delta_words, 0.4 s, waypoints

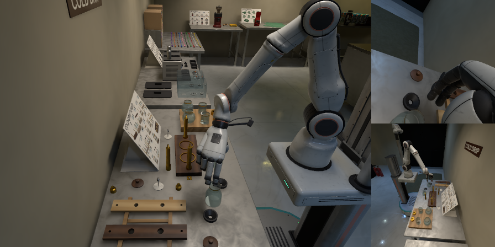R 141 677 705, -1 100 1, -35 0 -94, 69, tips 22 21 177, 33 112 178, 9 111 178, -14 57 94, -30 55 85. Base. Camera 840, 2 53 85, 100 -3 0

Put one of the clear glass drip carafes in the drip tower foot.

R right 4 down 66 near 5 tipnear 1 ccw 4 tipright 1 open 1t500500500i500500500m500500500r500500500l500500500 B500500500
